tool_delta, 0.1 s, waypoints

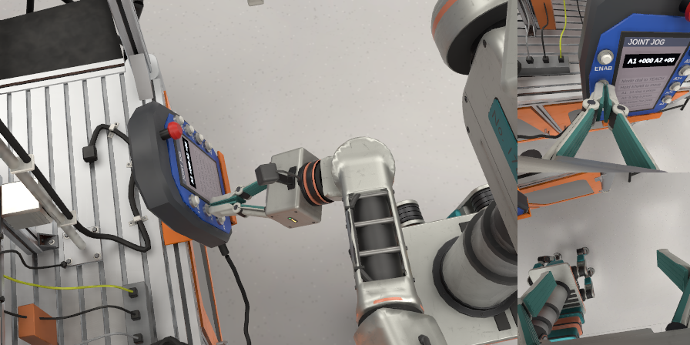R -41 779 775, 0 100 0, -20 0 98, 144. L -84 903 391, -78 62 9, 11 0 99, 2. Camera 1078, -2 89 45, 100 3 0

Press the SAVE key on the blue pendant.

R499500499500500500501 L490502477500500500538
